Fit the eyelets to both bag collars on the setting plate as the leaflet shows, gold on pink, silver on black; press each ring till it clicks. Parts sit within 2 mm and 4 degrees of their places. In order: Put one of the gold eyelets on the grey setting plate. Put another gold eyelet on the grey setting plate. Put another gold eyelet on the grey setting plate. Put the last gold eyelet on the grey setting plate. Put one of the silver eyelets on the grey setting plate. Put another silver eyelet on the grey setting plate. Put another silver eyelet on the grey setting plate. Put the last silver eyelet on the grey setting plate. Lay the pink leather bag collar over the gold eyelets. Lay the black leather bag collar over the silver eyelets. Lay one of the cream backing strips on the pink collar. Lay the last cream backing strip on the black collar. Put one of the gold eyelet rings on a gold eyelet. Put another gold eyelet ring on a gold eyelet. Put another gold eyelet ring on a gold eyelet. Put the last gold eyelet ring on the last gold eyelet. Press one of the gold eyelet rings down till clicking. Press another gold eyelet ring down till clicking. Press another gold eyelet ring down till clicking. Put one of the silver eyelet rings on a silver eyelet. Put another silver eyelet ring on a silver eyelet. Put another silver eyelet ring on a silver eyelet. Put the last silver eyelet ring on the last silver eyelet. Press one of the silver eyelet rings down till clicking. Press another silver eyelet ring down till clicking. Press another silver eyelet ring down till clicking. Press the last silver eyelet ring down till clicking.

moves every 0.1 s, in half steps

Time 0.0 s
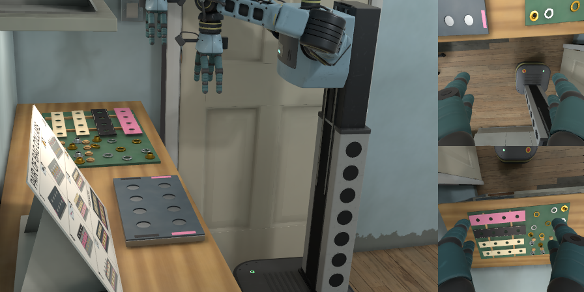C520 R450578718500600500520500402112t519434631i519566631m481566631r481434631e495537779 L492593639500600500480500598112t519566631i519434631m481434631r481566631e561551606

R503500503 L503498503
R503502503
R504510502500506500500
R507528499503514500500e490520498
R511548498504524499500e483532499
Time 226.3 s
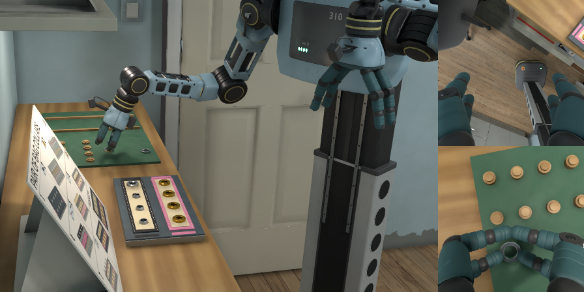C520 R420647644458591495489501599000t519495609i519507609m481517609r481482609e509605686 L557569501500600500429500570112t519566631i519434631m481434631r481566631e632526512

R548480384500476500500t500501499
R555488369500474500500e488512464
R557494362500472500500
R557498362499472499500t500501499
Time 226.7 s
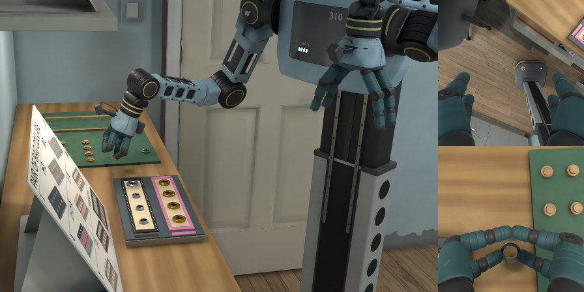C520 R429645622460591489474499596000t519494609i519507609m481517609r481482609e507607680 L557569501500600500429500570112t519566631i519434631m481434631r481566631e632526512

R557500362499470499500
R557498362497470500500i500498498
R558498360497470500500e485508432
R557498362497472500500e484506427
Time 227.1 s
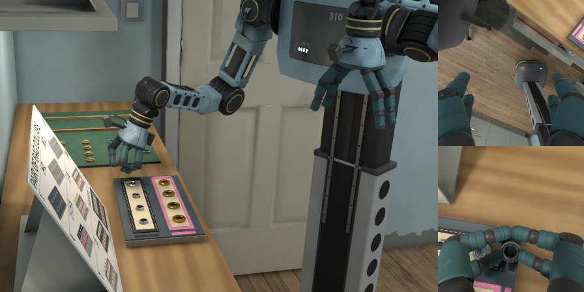C520 R439645597462591482457500590000t519494609i519507609m481517609r481482609e505610668 L558569501500600500429500570112t519566631i519434631m481434631r481566631e632526512

R557500367499472499500i500499499e485502426
R552502377499474499500
R544504398497478500500t500500499
R532506423497484500500
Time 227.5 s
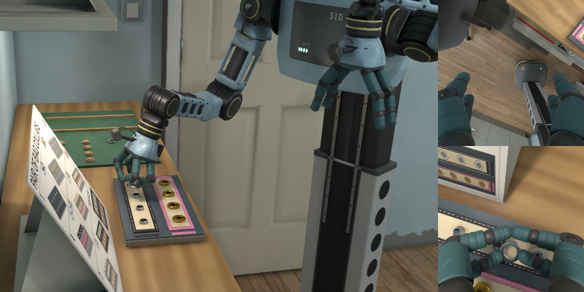C520 R447645576465591477445500583000t519494608i519508609m481517609r481482609e503610656 L558569501500600500429500570112t519566631i519434631m481434631r481566631e632526512

R520506457497490500500
hold
Rt500501500
Ri500498499
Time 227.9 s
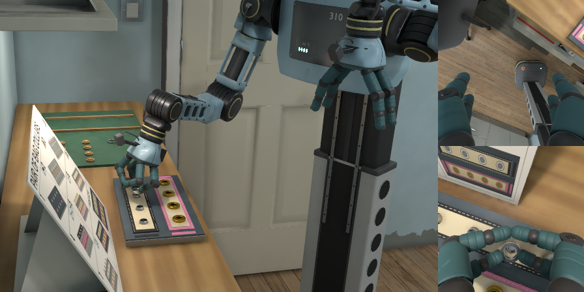C520 R449646572466591475442501582000t519494608i519507609m481517609r481482609e504610652 L558569501500600500429500570112t519566631i519434631m481434631r481566631e633526512

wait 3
Rt500502499
hold
hold
R496500504
R494502503
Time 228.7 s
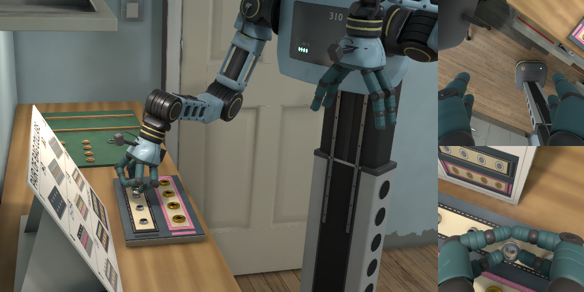C520 R449646573466591475442501582000t519494609i519507609m481517609r481482609e504610652 L558569501500600500429500570112t519566631i519434631m481434631r481566631e633526512

R494504503t500501499
hold
R500506503
R500508503
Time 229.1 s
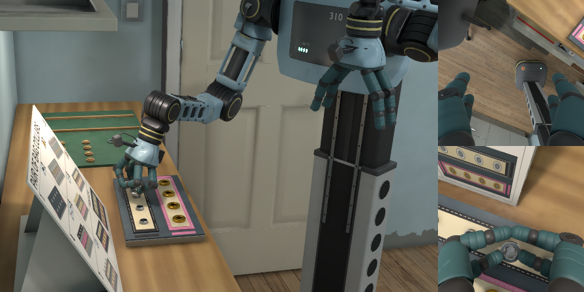C520 R448647573466591475442501582000t519494608i519507609m481517609r481482609e503610652 L558569501500600500429500570112t519566631i519434631m481434631r481566631e633526512

R501510501
R501510501
hold
R500504503i500499499
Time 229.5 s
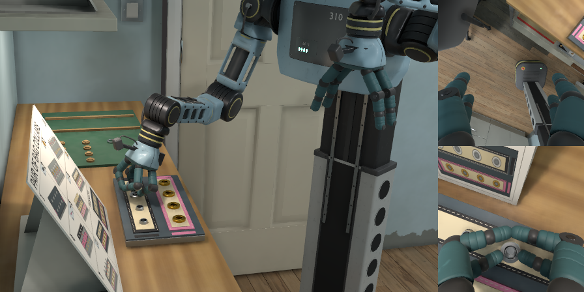C520 R448649572466591475442501582000t519494608i519507609m481517609r481482609e504610652 L558569501500600500429500570112t519566631i519434631m481434631r481566631e633526512

hold
hold
hold
R500498503t500499500i500500499
R500496503t500492502i500507502m500503501r500498501
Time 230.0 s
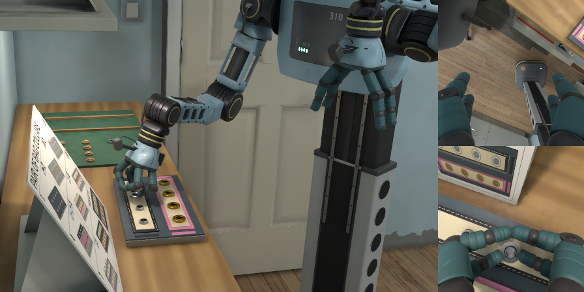C520 R448649573466591475442501582000t519494608i519508608m481517609r481482609e504610652 L558569501500600500429500570112t519566631i519434631m481434631r481566631e633526512

R500494503t500484503i500516503m500508502r500493502
Rt500480503i500519503m500511503r500491503
R501494501i500515502
R500490503
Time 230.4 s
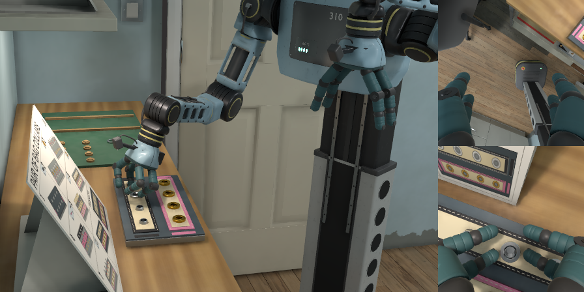C520 R448648573466591475442501582033t519475612i519524611m481525611r481475611e504610653 L558569501500600500429500570112t519566631i519434631m481434631r481566631e633526512

R498480513500502500500i500503500
R493470528500504500500i500501500
R482476563500512500500r500499500
R471488601500522500500e504502562
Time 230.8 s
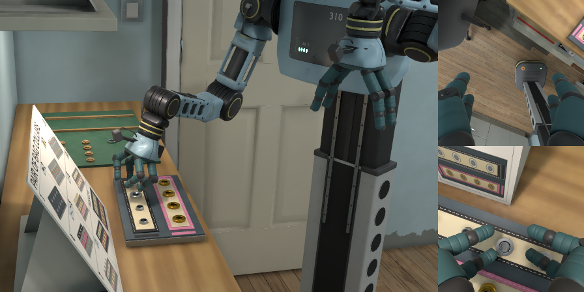C520 R447644577465591476444501583038t519473612i519527612m481527612r481473612e504610655 L558569501500600500429500570112t519566631i519434631m481434631r481566631e633526512

R463498630500528500500
R457500644501532501500
R457502650503532500500
R455502651503534500500
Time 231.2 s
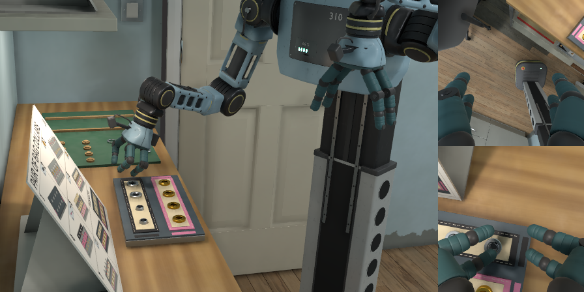C520 R440644600462591482460501592038t519473612i519527612m481527612r481473612e507610669 L558569501500600500429500570112t519566631i519434631m481434631r481566631e633527512

R455502651501534499500e522488573
R455502651501534501500e520484569
R455502651501534501500e521484563
R457500653503534500500e521484552
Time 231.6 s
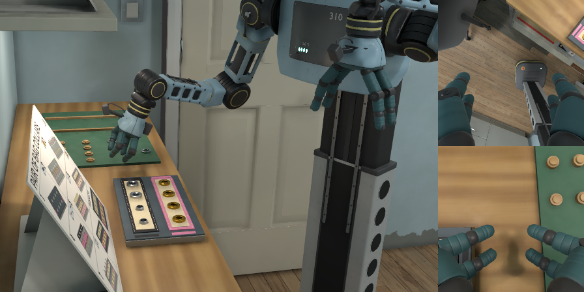C520 R432645626459591490479501598038t519473612i519527612m481527612r481473612e511608682 L558569501500600500429500570112t519566631i519434631m481434631r481566631e632527512

R457500653503534500500e518484543
R455500651503534500500e514484539
R455502651501534501500e509486533
R455502651501534501500e505486528
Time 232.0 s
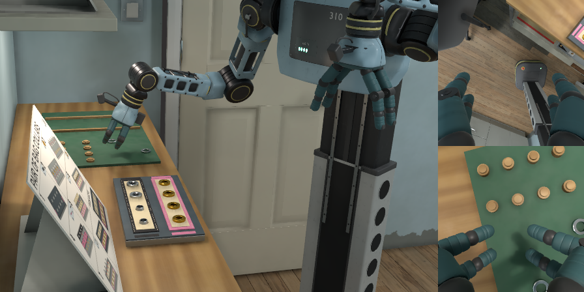C520 R424645652458591498498501600038t519473612i519527612m481527612r481473612e514605689 L558569501500600500429500570112t519566631i519434631m481434631r481566631e632526512

R458504649501532501500e499488523
R461506637501530499500e492488518
R469512614503526500500e490490512
R477516584501520501500
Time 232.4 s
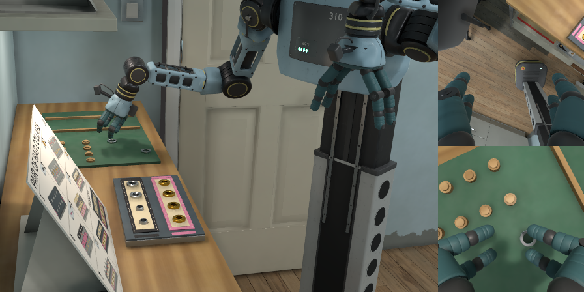C520 R417646676459591506516501599038t519473612i519527612m481527612r481473612e513603693 L557569501500600500429500570112t519566631i519434631m481434631r481566631e632526512

R487514551501512501500
hold
hold
hold
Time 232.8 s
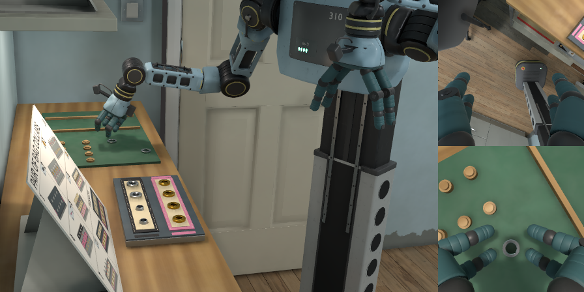C520 R415648682459591508521500598038t519473612i519527612m481527612r481473612e512602693 L557569501500600500429500570112t519566631i519434631m481434631r481566631e632526512

hold
hold
hold
R503498500
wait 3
R503510500t500503498i500497498m500497498r500503498
R503520500
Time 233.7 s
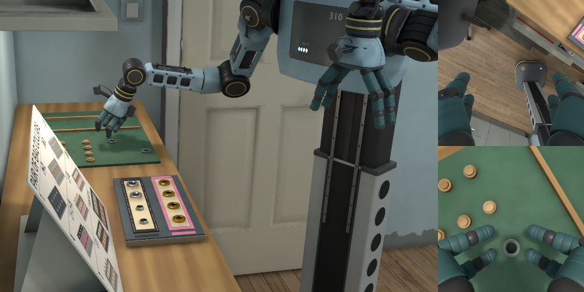C520 R415648682459591509521500598036t519474611i519526611m481526611r481474611e513602693 L557569501500600500429500570112t519566631i519434631m481434631r481566631e632526512

R503528500t500503498m500497498r500503498
R503528500t500503499i500497499m500497499r500503499
R503522500t500503499i500497499m500497499r500503499
R503516500t500506499i500496499m500496499r500504499
